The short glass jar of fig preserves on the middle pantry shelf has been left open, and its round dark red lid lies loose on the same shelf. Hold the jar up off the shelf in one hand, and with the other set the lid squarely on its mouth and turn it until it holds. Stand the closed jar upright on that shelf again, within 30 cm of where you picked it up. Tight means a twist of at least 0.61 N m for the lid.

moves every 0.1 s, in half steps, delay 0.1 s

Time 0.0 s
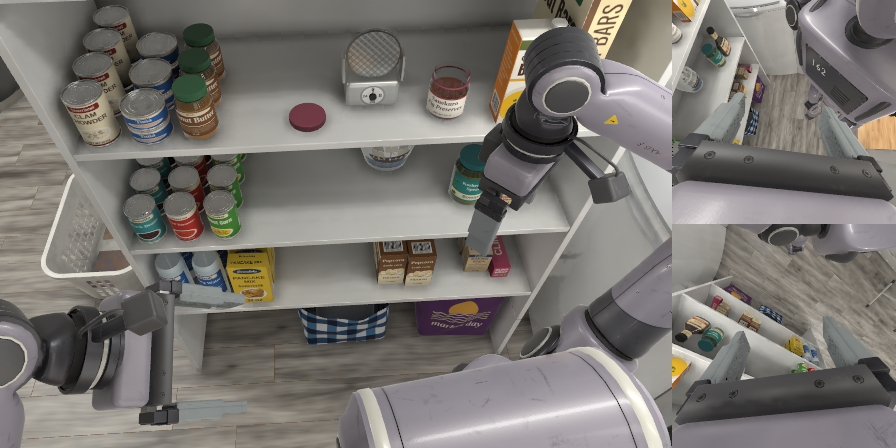C554 R548627345499600500433499426094e610607332 L473624301569567526506530405094e425634233

hold
R500504503497502503500
R498512507492506507500e510514523
R496518511487510509500
R498520513487512509500
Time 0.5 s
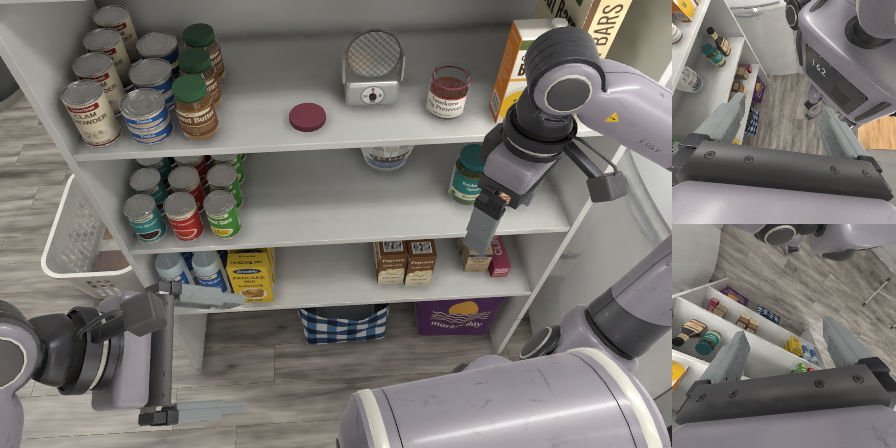C554 R548628346496600497431495428094e611609334 L473624301569567526506530405094e425634233

R495524515482516513500
R492532518476520518500
R491542526469526525500
R489546533463532530500
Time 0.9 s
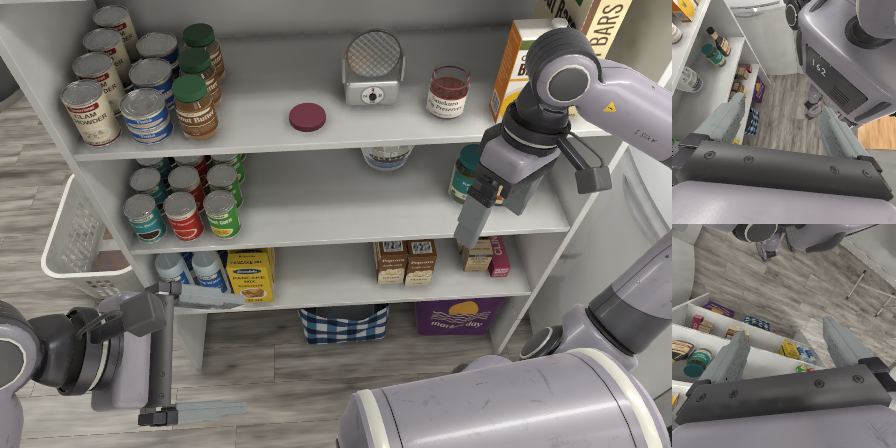C554 R546634349484597484424477439094e616614340 L473624301569567526506530405094e425634233

R488546535458536534500e552580545
R488546535457538533500
R486544536458538531500
R486540536461538531500e542608530
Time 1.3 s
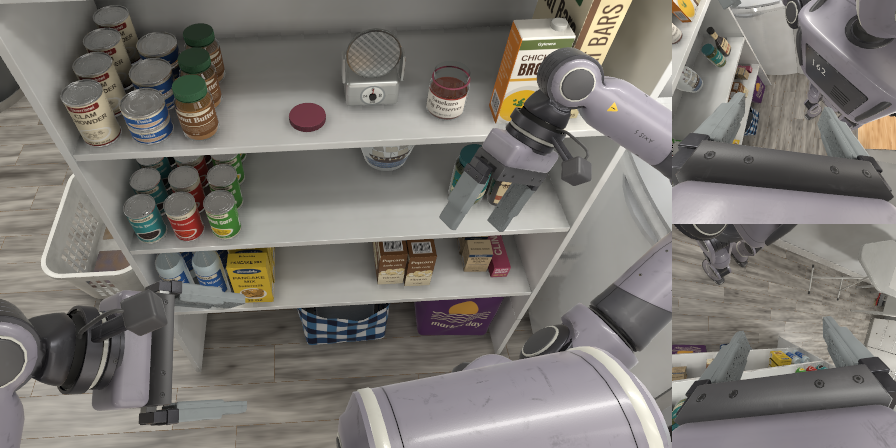C554 R544644356455582464421445472094e626630349 L473624301569567526506530405094e425634233

R485536534463536530500e537596512
R487532533466534528500e533572492
R487530533467532526500
R488534537464536526500
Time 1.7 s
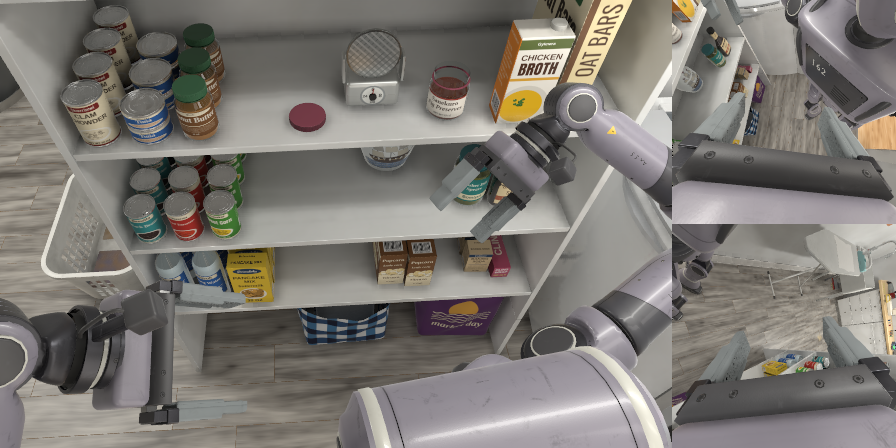C554 R541652364430559460433426508094e634650353 L473624301569567526506530405094e425634233

R486536544461540529500
R486538547460542530500
R485538550461542529500
R485540553463544527500
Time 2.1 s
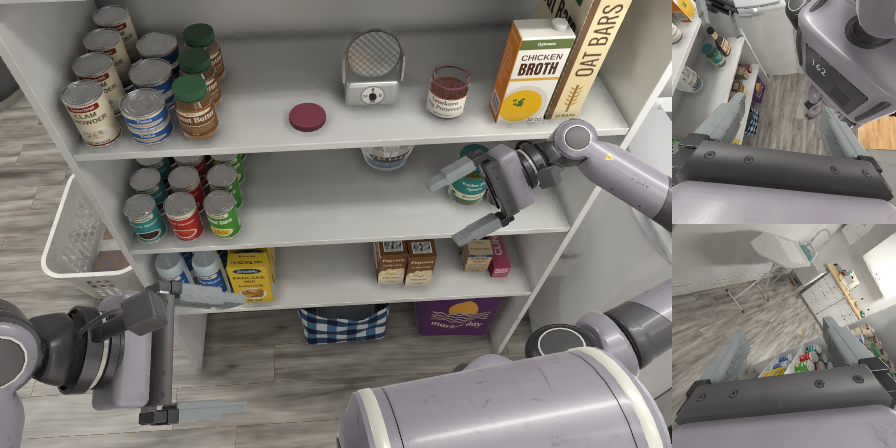C554 R538659373410533470457422544094e640654343 L473624301569567526506530405094e425634233

R484540557461546526500
R482540558463548525500
R481538560463550522500
R481536560465552518500
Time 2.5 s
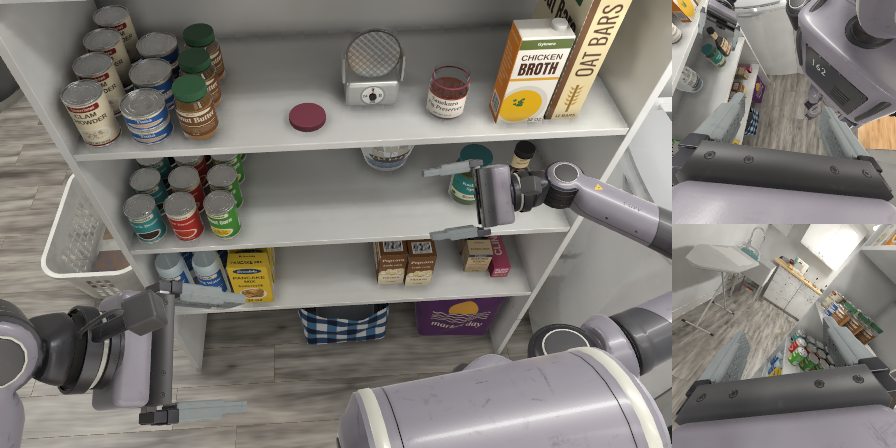C554 R535668384401510496491432573094e643658338 L473624301569567526506530405094e425634233

R478532559467554513500
R473528561467556508500
R469524559467556502500
R465518560466556498500
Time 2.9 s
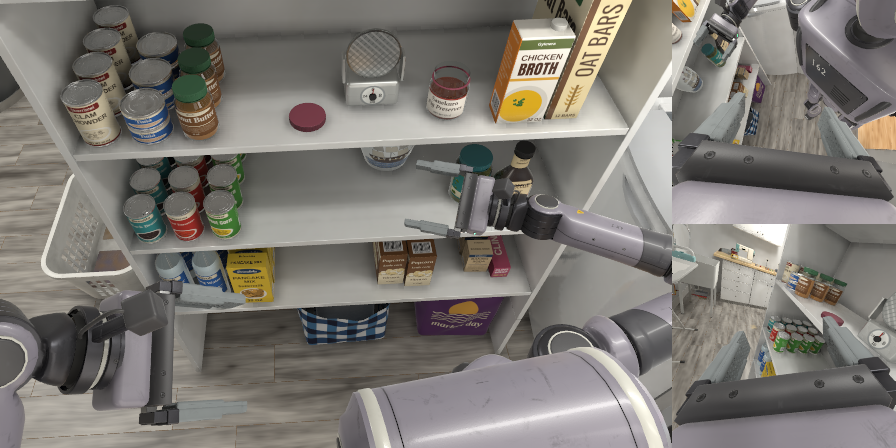C554 R530674396406504533527452584094e643665340 L473624301569567526506530405094e425634233

R461514561466556498500
R456508565466556498500e435516608
R449500569463556498500
R440490571462554496500
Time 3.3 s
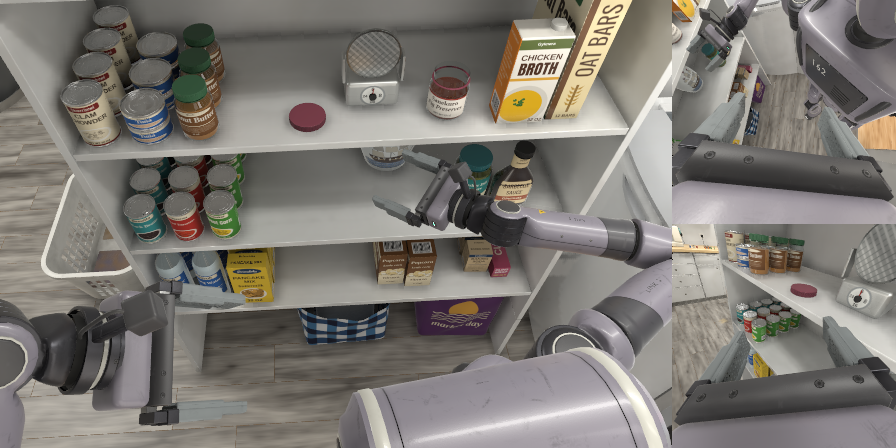C554 R521676409425517564559472576094e635669356 L473624301569567526506530405094e425634233

R430484572461552495500
R424476572462548496500e345476599
R422472569462544496500
R422468569463542498500
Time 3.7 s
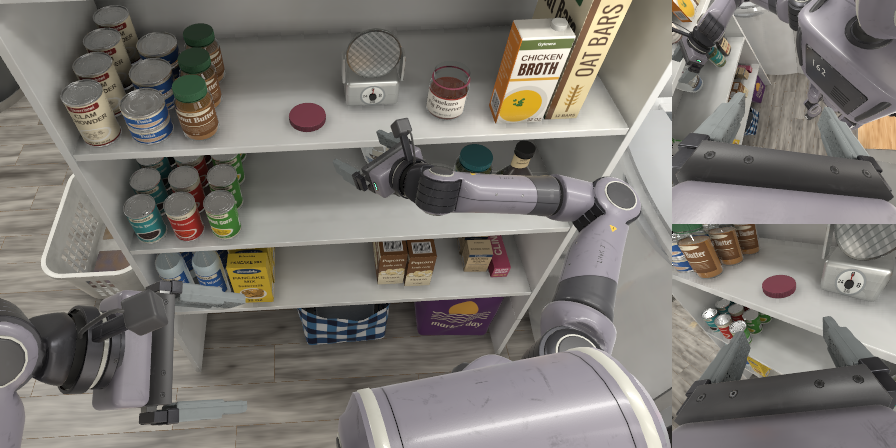C554 R507673424452538579582489556094e608667380 L473624301569567526506530405094e425634233

R422472566463538498500
R426480565469534498500
R436488564475528498500
R454500557482520500500
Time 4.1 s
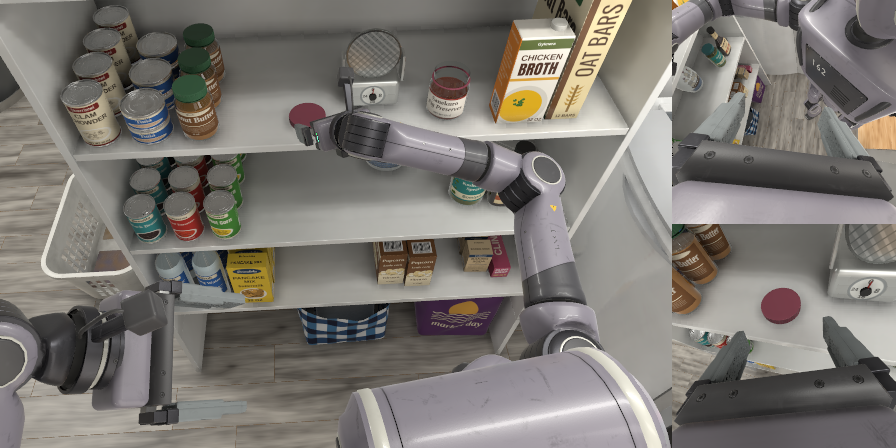C554 R491668437473559576594498535094e577660387 L473624301569567526506530405094e425634233

R469510546489512499500
R485510529496506501500
hold
hold
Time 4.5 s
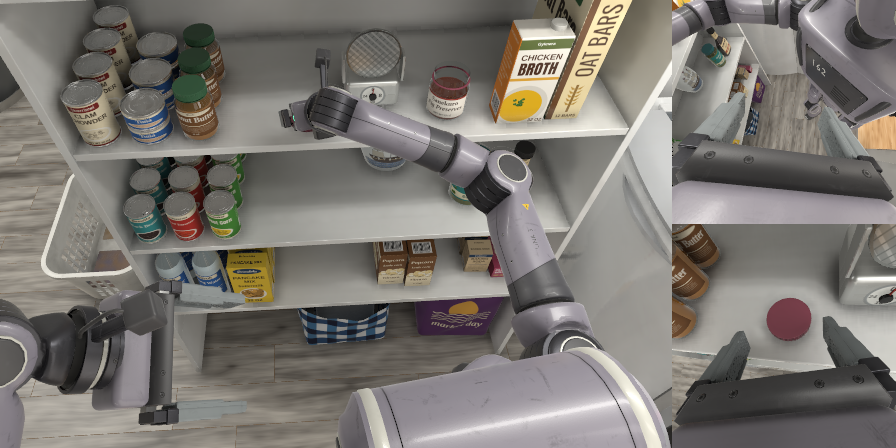C554 R485670444479565573596500527094e563658386 L473624301569567526506530405094e425634233

hold
hold
hold
R498508513
R498518525
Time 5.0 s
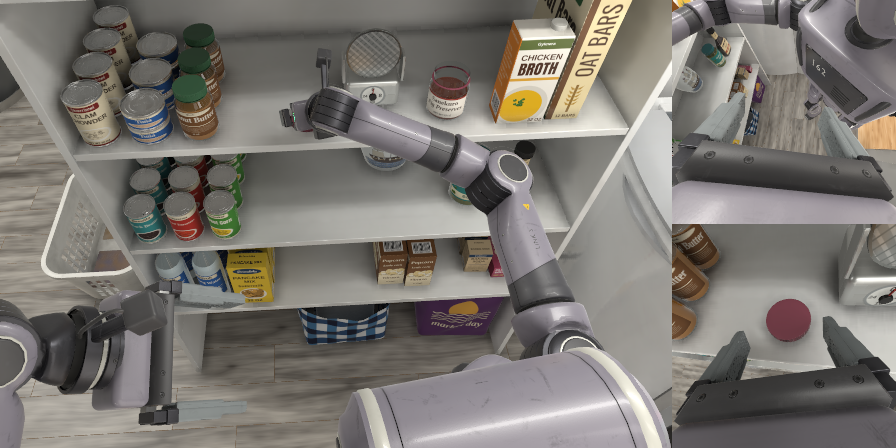C554 R486670445479564574596500527094e563658386 L473624301569567526506530405094e425634233

R495530537
R493534543
R490534543
R490532538
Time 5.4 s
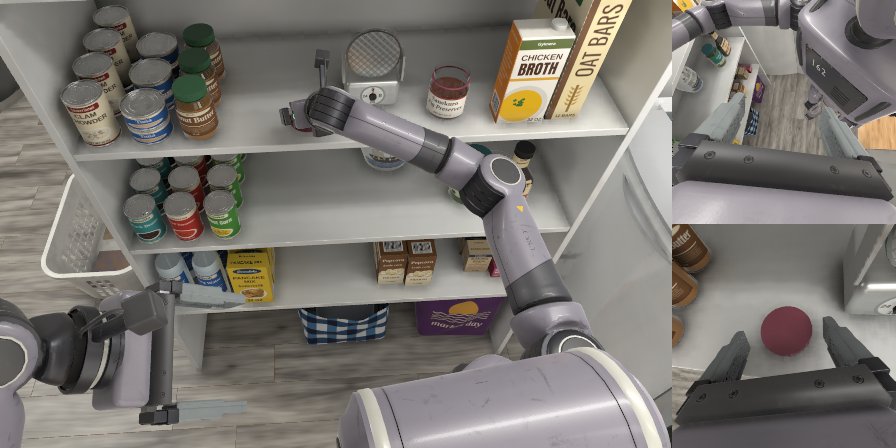C554 R485676453479564574596500527094e561660386 L473624301569567526506530405094e425634233

R493524528
R494518521
R496508511
hold
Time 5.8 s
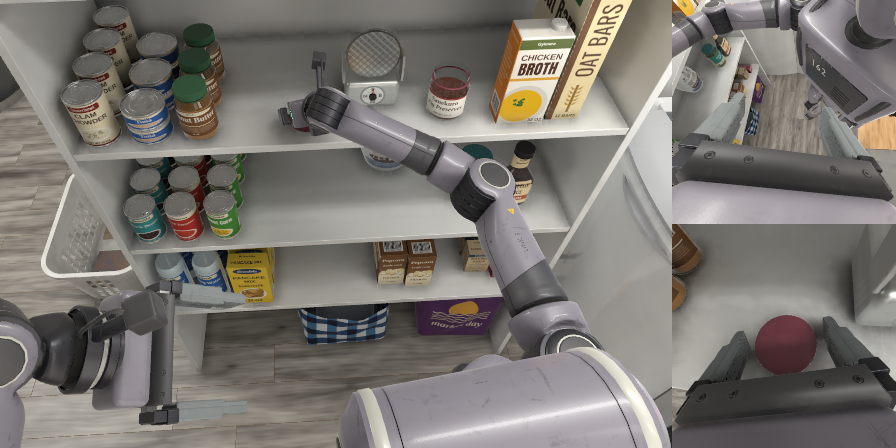C554 R483681458479564574596500527094e558662386 L473624301569567526506530405094e425634233

hold
R501500502500502500460
R500500500500502500460
R500500500500500500460
hold
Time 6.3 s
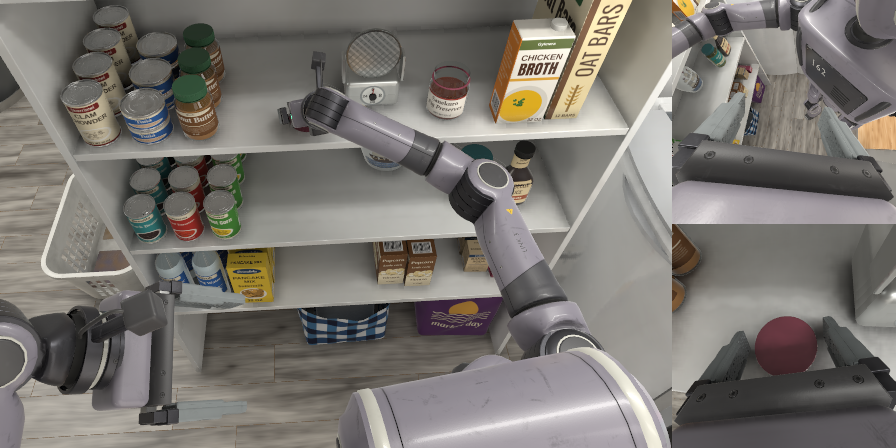C554 R483681458480564574596500527079e557662386 L473624301569567526506530405094e425634233

R500500500500500500490
R500500500500500500490
R500500500500500500490
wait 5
R500486497 L498510510502494496500
R502470490 L496522520505490493500
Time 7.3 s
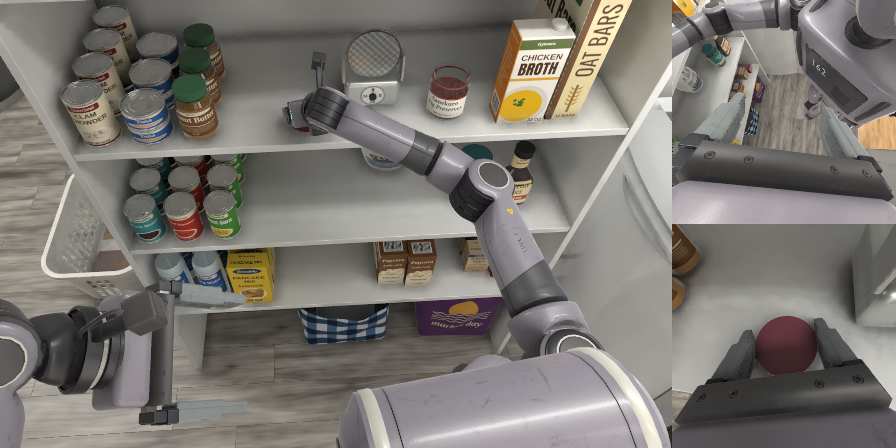C554 R483681458479564574596500527074e557662386 L473624301569567526506530405094e425634233

R508460469e517478501 L490532528508484488500
R515462447 L488538535510480484500
R514472419500496497500 L486546544511476479500
R507488398499490498500 L482552553511474477500
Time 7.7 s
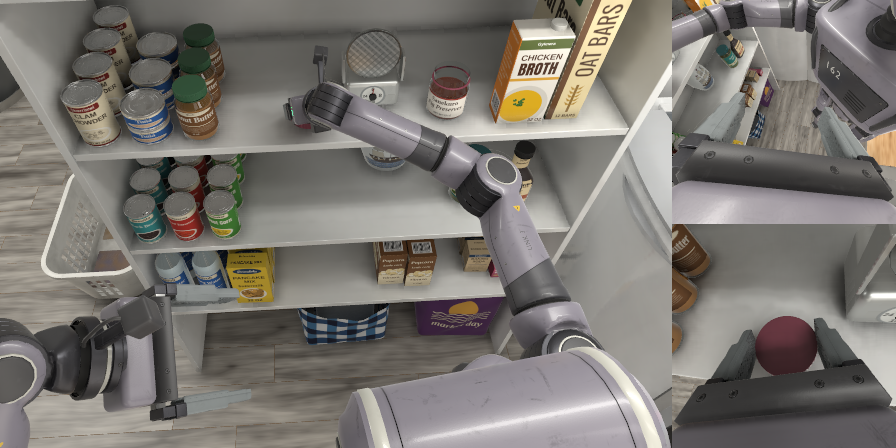C554 R485674452479564574596500527074e561659386 L471630306571560536519533408094e421640230

R497498388499484498500 L474556558510472470500
R489506384499482498500 L471554560509472465500
R482510383499478498500 L466550562508474461500
R478512384499478498500 L462548560508478458500e488566492
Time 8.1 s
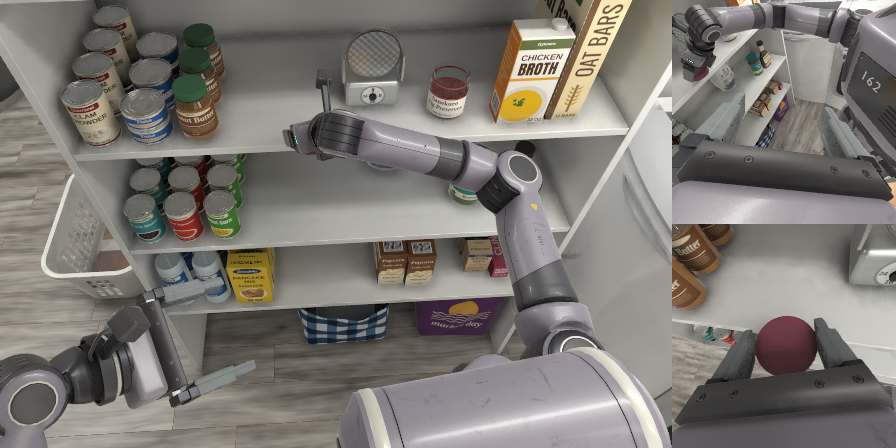C554 R484672431472564572593500536074e568659387 L467641318573542554543533416094e417653226

R476510385499478498500 L457550554507482457500
R471508385497478497500 L452552545507486457500
R466506386499480498500e469488495 L448558535507490459500
R463502388499482498500 L449560526505492463500
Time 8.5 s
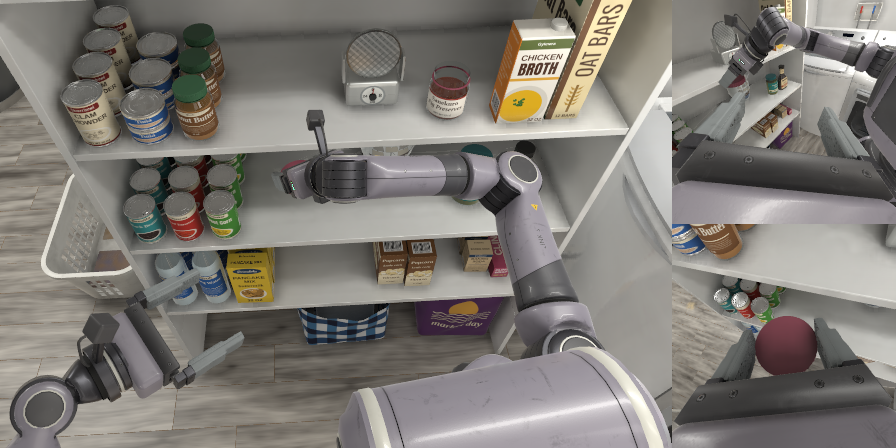C554 R479674407462565566586499550074e567659387 L458651329574516565562521424094e415667226

R459498390500484500500 L452560518504494468500
R456494392500486500500 L455558513503496470500
R455492394500486500500 L460552509503498476500
R453488395500488500500 L464544505503500482500
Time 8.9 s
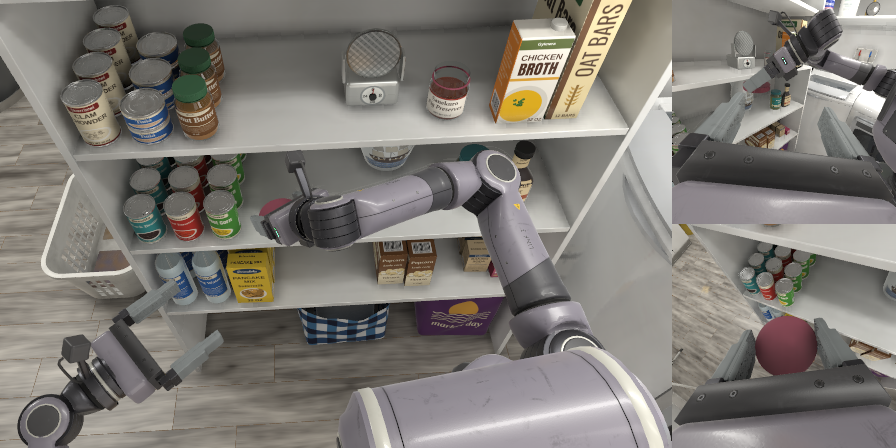C554 R472674387455565562581499559074e556656385 L449662334573498568568509427094e416683226

R453486401500488500500 L473534502501500486500
R452486406500490500500 L480526502501500489500
R458488419500492503500 L490514501
R466490434500494503500
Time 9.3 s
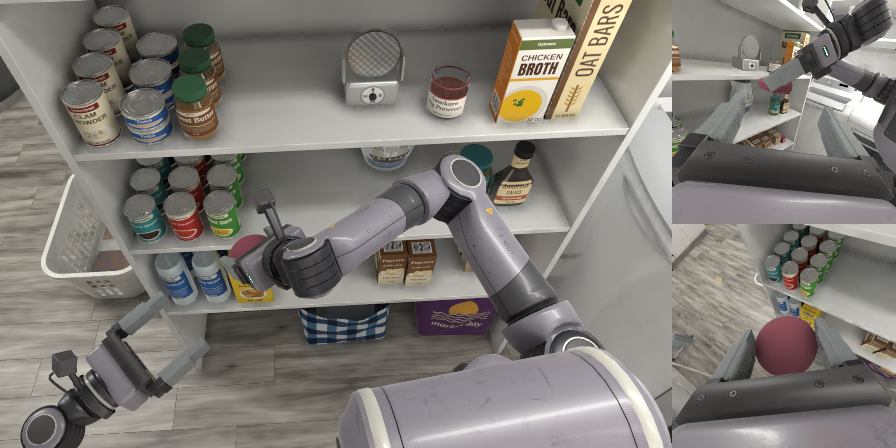C554 R460671363450565557575499566074e540652378 L442671335572487568569500428094e418690227

R475490453 L501500502
R481492466500496500500 L501500502500500500500
R488496481
R496500493 L500500500
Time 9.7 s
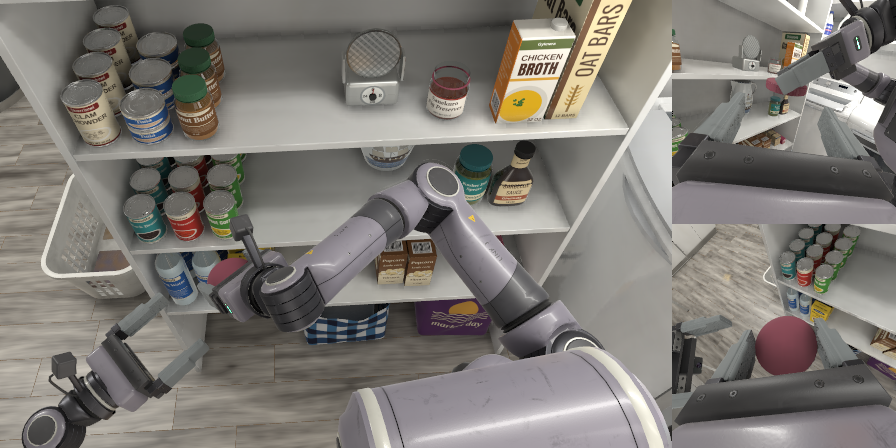C554 R454669352447564556573500569074e532650372 L441672335572486568569500428094e418691228

hold
hold
L511496506
L525492513
